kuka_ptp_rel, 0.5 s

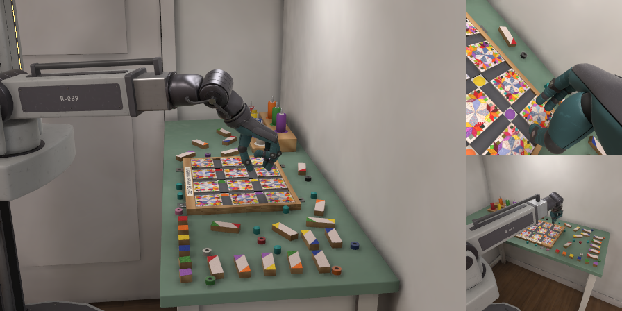R joints 3 95 57 21 -64 -36, 673 43 96, 0 0 -100, 87 49 0, 29, tips 15 25 122, 24 69 123, 6 69 123, -9 32 79, -18 32 70. Torso joints 550. Base. Camera 814 -1173 557, -16 93 -34, 99 17 0

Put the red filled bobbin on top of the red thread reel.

PTP_REL {A1 11.06, A2 -1.40, A3 31.6, A4 4.83, A5 -2.69, A6 -10.30}
GRIP(28.3)
